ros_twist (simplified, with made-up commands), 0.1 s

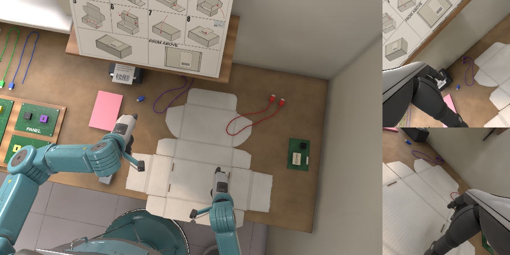R 370 -284 93, 0 0 -100, 100 0 0, 72, tips 15 -12 123, 16 104 124, 5 45 85. L 472 4 277, 0 0 -100, -100 0 0, 72, tips 15 12 123, 15 -106 124, 6 -44 74. Base. Camera 292 -204 1286, 22 3 -98, 14 -99 0

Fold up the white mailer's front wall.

right_twist: {linear: {x: 0.000, y: 0.000, z: 0.000}, angular: {x: 0.00, y: 0.00, z: 0.00}}
right_gripper: {position: 0.072}
right_thumb: {thumb_x: 0.000, thumb_y: 0.000, thumb_z: 0.000}
right_index: {index_x: 0.000, index_y: 0.000, index_z: 0.000}
right_middle: {middle_x: -0.002, middle_y: 0.005, middle_z: -0.015}
left_twist: {linear: {x: 0.000, y: 0.000, z: 0.000}, angular: {x: 0.00, y: 0.00, z: 0.00}}
left_gripper: {position: 0.072}
left_thumb: {thumb_x: 0.000, thumb_y: 0.000, thumb_z: 0.000}
left_index: {index_x: 0.000, index_y: 0.000, index_z: 0.000}
left_middle: {middle_x: 0.000, middle_y: 0.000, middle_z: 0.000}
cmd_vel: {linear: {x: 0.000, y: 0.000}, angular: {z: 0.00}}
